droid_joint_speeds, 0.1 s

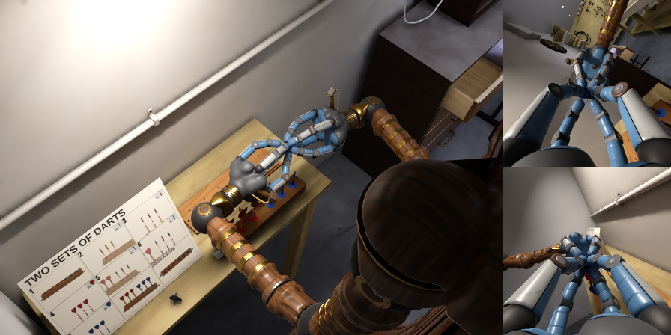R joints 14 -4 7 84 93 -96 62, 537 -116 265, 25 96 7, 32 -2 -95, 6, tips 0 -13 179, 13 0 179, 0 13 179, -13 0 179. L joints 2 1 -6 80 93 -84 -27, 539 -76 264, 3 -100 3, -95 -4 -31, 22, tips 0 21 179, 21 0 179, 0 -21 179, -20 0 179. Torso joints 711. Base. Camera 46 575 1431, 37 -40 -84, -70 -71 3

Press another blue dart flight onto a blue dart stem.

[0.00, 0.00, 0.00, 0.00, 0.00, 0.00, 0.00, 1.00, 0.000, 0.000, 0.000, 0.000, 0.000, 0.000, 0.000, 0.000, 0.000, 0.000, 0.000, 0.000, 0.00, 0.00, 0.00, 0.00, 0.00, 0.00, 0.00, 0.93, 0.000, -0.017, 0.000, -0.015, 0.000, 0.000, 0.000, 0.017, 0.000, 0.012, 0.000, 0.000, 0.000, 0.000, 0.000, 0.00]
